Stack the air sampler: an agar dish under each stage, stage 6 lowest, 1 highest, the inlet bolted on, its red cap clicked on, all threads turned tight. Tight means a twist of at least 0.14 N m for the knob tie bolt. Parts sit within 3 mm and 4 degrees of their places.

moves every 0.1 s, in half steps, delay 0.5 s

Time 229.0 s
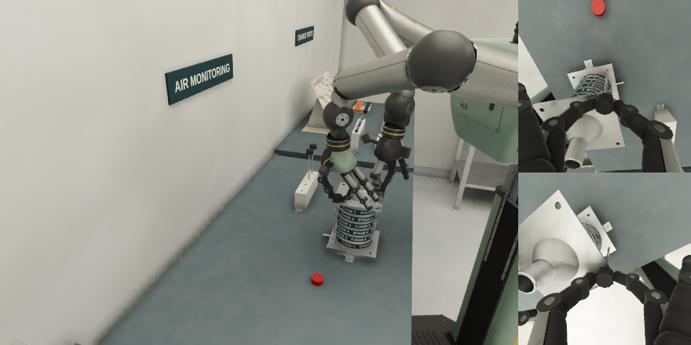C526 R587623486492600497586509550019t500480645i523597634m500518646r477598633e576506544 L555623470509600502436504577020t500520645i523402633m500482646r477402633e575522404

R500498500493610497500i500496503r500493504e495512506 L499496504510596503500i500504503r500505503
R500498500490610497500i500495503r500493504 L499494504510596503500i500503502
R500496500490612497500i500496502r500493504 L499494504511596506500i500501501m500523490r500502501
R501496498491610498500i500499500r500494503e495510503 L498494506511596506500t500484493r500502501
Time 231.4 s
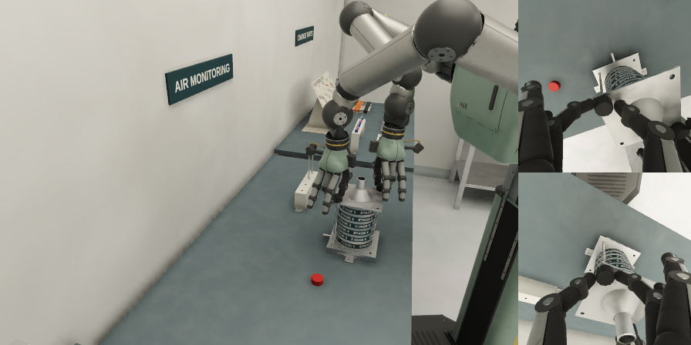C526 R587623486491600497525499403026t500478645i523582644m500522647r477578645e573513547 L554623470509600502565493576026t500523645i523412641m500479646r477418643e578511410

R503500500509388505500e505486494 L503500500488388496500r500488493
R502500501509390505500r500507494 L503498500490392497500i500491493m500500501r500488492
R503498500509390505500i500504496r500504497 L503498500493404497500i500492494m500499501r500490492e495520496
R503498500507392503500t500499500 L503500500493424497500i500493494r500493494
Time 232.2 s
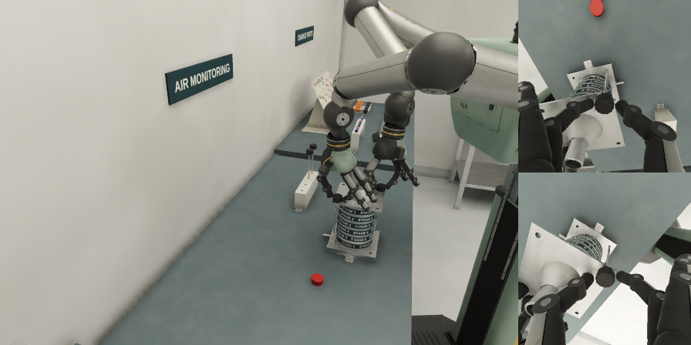C526 R587623485491600497589509544030t500476645i523596635m500524646r477601631e576506544 L554622470508600503415505552029t500525645i523403634m500477647r477403634e575525403

R503500500500498500500
hold
Rt500501500i500507494m500499500 Lt500498500m500502500
R503498500500502500500t500504500m500496500 L502498501500502500500t500495500m500505500
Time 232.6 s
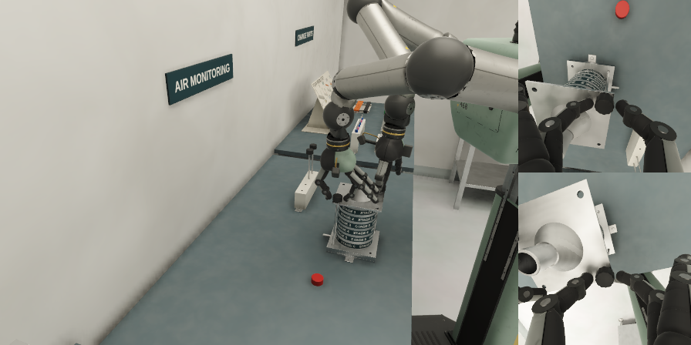C526 R587623486491600498547506588031t500475645i523596635m500524646r477603629e577504543 L554622470508600503406507534030t500525645i523399630m500477647r477397629e574526403

R503498500500506500500m500492500 L502498501500504500500
R503498500497508500500t500504500m500496500 L503498500500508500500t500495500m500505500
R503500500497512500500t500504500m500496500 L503498500502512501500t500499500m500501500
R503500500498524499500t500504500m500501500 L503498500503524503500t500493497i500502502m500510496r500501501
R503498500498542499500t500505498i500501499m500491497r500498501 L501498498504542501500t500487495i500506505m500520492r500504503
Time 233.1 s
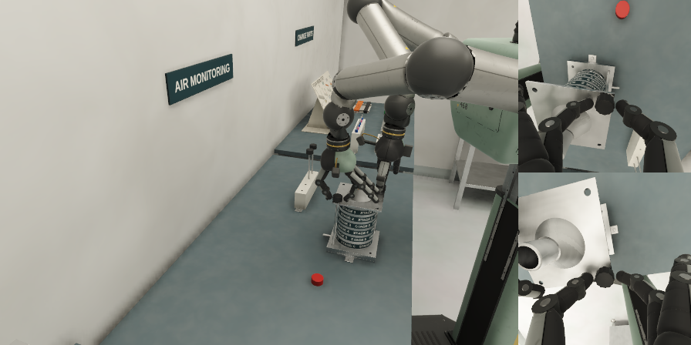C526 R587623486492600498546506588030t500475645i523597634m500523646r477603629e577504542 L554623470508600502406507535029t500524645i523398629m500478647r477398629e574526403

R502498501494572498500t500511496i500498501m500481493r500495504e498506506 L501498498506566502500t500483493m500526488r500507506
R502500501493598497500t500516493i500495504m500473488r500494505 L500496500507584503500t500485494i500506505m500523490r500507505
R502498501493608497500i500493505m500475489r500494505 L500496500509594505500t500484494i500506505m500525489r500506505
R500498500491612498500t500516493i500495504r500494505e494514508 L499496502509598505500i500507505m500524489r500506505e507472513
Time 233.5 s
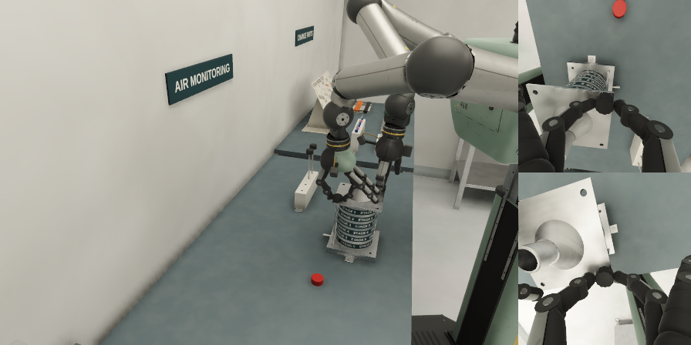C526 R587623486491600497553507584023t500479645i523601631m500520647r477603629e577505543 L554622470508600502409506542023t500521645i523398629m500480647r477398629e575525403

R500498500491612498500t500516494i500497502r500493505 L499496502509598505500i500507505r500507504
R502498501490610497500i500499501r500493504e495512509 L497494503509596505500i500506504r500506504
R502498501490612497500r500493504 L497494503511598506500i500506504r500505503
R502498501491612495500i500498501r500493504 L499494504511598506500t500484493i500505503r500507504
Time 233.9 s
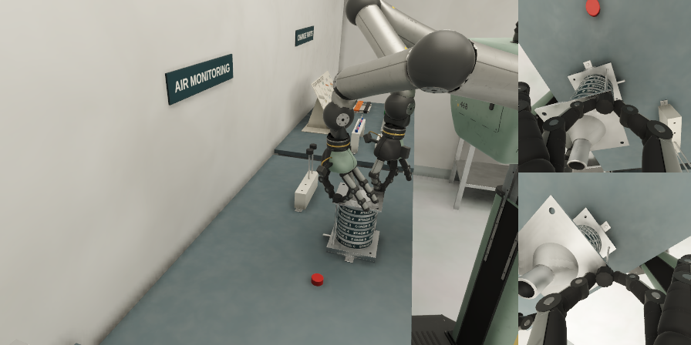C526 R587623486492600498586508550020t500480644i523596635m500518646r477599632e576506544 L555623470509600502436504576019t500520645i523403634m500482646r477403634e575523404

R502498501491612495500i500499501m500475489r500493504e497512507 L498494506511598506500r500505503
R502498501490614497500r500493504 L498494506510598503500
R502498501491614498500i500498501r500493504 L499494507510598503500i500502501m500523490r500503501
R502498501491610495500i500499501 L498494509509596505500
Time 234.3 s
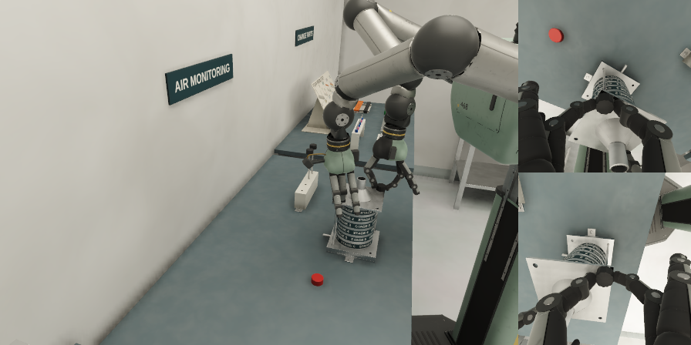C526 R587623485491600498595507470019t500480644i523590639m500518646r477591638e575509545 L555623469509600502502498600019t500520645i523410639m500483646r477411640e576517407

R502498501491604495500e498510506 L498494509509580505500
R502498501491590498500i500498501r500498501 L500494510509558502500i500502501r500504501
R503498500496556499500i500499500 L501492508507534501500
R502498501497520500500
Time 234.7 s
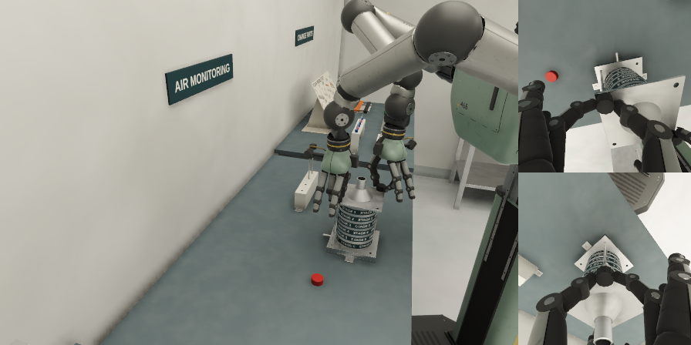C526 R587623485491600497531500405019t500481644i523589640m500518646r477582643e574513547 L555623469509600502574492567019t500520645i523416642m500483646r477416643e578511410

Ri500498501
Ri500496502
Rt500511496i500496502m500480492 Lt500487495i500501500m500517493
R502498501500496500500t500504499i500501500m500493498 L500494510500496500500t500496498m500506498
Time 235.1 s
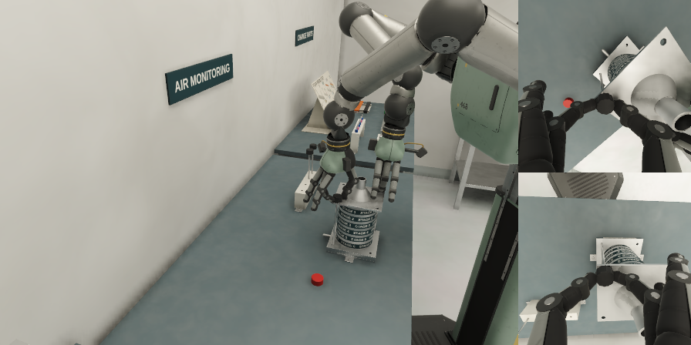C526 R587623486492600498462495408019t500481644i523586642m500518647r477578645e573514547 L555623469508600502597492521019t500520645i523417643m500483646r477421644e580508412

R502498501500488500500t500499500i500503498m500501500 L500494510500490500500t500501500i500499500m500500501
R502498501502472501500 L501494508498472499500i500499500m500499500
R502500501503452503500t500499500i500501499 L502496507497450497500
R503500500505424504500t500499500m500500499e504492495 L503500503495422496500t500501500m500500499
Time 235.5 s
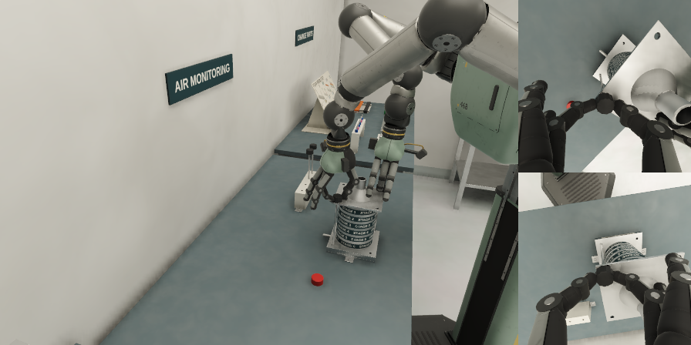C526 R587623486492600498458494409019t500481644i523584643m500518647r477578645e573515548 L555623469508600502598492519019t500520645i523418644m500483646r477423645e580508412

R503500500507402503500t500497500m500502500 L503500500493402497500t500503500i500498499m500498499r500497499
R504498498509390505500m500502499 L504498498491390495500
R503498500509388505500t500499500e507486495 L504498498491388495500e492526488
R502498501509390505500t500499500i500504497m500502500r500507496 L504500498491390495500i500499499
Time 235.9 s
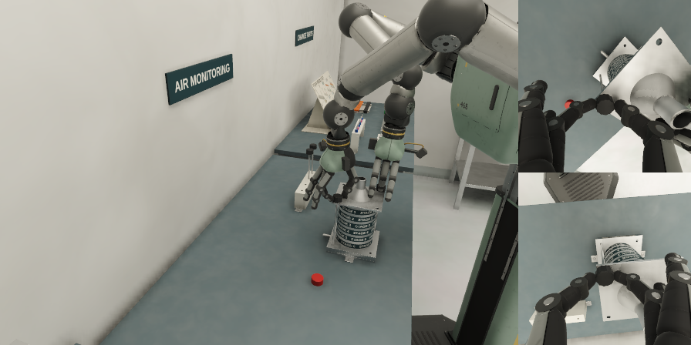C526 R587623486492600498473495404023t500479644i523585642m500520647r477578645e573514548 L554622470508600502594492533024t500522645i523417644m500480647r477423645e579509411

R503498500510386503500t500499500i500510493m500501500r500514492 L503500500490388497500i500498499r500498499
R503498500510388503500i500513491r500519488e505488494 L502500501490388497500
R502500501509388505500t500499500i500511492r500516490 L503500500489388494500
R503500500507388503500i500507494r500511492e505488497 L503498500491388495500
